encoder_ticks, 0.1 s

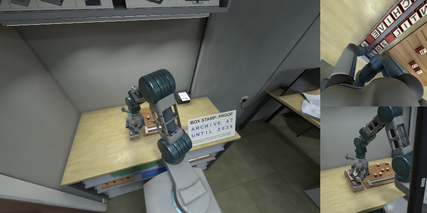R joints -10 -15 18 125 -7 35 118, 507 199 65, 0 10 -99, 2 -99 -10, 23, tips 0 -20 158, -23 0 97, 0 22 157, 15 0 128. Torso joints 578. Base. Camera 19 143 752, 68 -17 -71, -24 -97 0
1935,1876,2247,3466,1972,2448,3391,23,0,-20,158,-23,0,97,0,22,157,15,0,128,578,0,0,2048

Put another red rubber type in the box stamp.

1917,1868,2216,3469,2002,2489,3401,23,0,-20,157,-23,0,98,0,22,157,18,0,125,578,0,0,2048
